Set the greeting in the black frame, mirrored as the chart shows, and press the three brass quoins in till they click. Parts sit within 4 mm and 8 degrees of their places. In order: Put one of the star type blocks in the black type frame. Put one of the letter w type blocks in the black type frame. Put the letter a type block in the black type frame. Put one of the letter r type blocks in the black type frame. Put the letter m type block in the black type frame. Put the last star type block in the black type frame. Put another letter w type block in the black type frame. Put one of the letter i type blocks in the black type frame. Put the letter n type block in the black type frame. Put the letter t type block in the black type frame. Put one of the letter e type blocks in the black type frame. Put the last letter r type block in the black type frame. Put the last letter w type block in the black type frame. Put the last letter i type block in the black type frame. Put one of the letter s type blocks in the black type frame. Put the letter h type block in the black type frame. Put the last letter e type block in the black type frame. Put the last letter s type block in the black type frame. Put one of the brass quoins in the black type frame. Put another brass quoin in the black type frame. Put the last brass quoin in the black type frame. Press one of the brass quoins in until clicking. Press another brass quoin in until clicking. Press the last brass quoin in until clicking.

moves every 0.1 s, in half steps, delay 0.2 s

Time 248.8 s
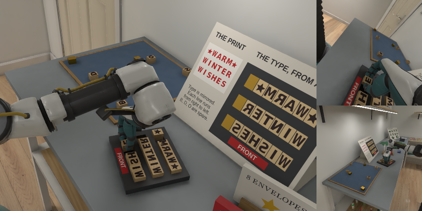C537 R488649408487599496469499595017t515530624i523562625m506561625r490543556l478542551e428598369

hold
R496496498
hold
hold
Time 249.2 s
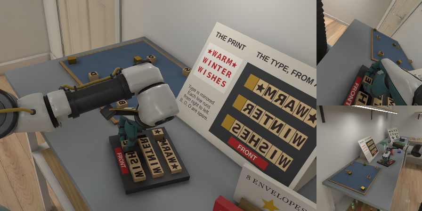C537 R488650407487599496469500595017t515530624i523562625m506561625r490543556l478542551e428598370

Rt500507498i500497499m500497498
Rt499500500i500499500m500500501
Rt500498500i500502500m500502500
Rt500496500i500504500m500504500
